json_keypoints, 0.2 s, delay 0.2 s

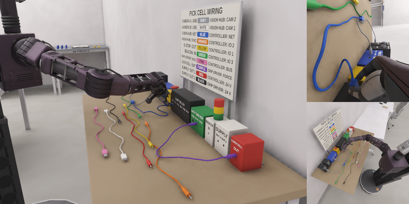R 577 -376 45, 61 -23 -76, 34 94 -1, 4, tips 14 29 104, 13 52 106, 5 38 53, -9 36 47, -18 35 43. Base. Camera -237 -1188 417, 63 71 -30, 74 -67 -2
{"arm": {"points": [503.1, -348.5, 135.7, 572.5, -386.8, 44.7, 580.5, -364.5, 44.6], "thumb": [14.4, 28.6, 104.1], "index": [13.1, 51.6, 105.8], "middle": [5.3, 38.2, 52.5], "ring": [-8.9, 35.7, 47.1], "little": [-18.3, 35.0, 43.0]}, "base": [0.0, 0.0, 0.000]}

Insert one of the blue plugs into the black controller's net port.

{"arm": {"points": [512.9, -356.3, 135.3, 583.8, -392.5, 44.9, 590.1, -373.5, 44.5], "thumb": [15.4, 54.3, 92.2], "index": [18.5, 23.6, 91.9], "middle": [5.3, 38.3, 52.5], "ring": [-9.1, 35.9, 46.8], "little": [-17.8, 34.2, 43.6]}, "base": [-0.1, 0.1, 0.000]}
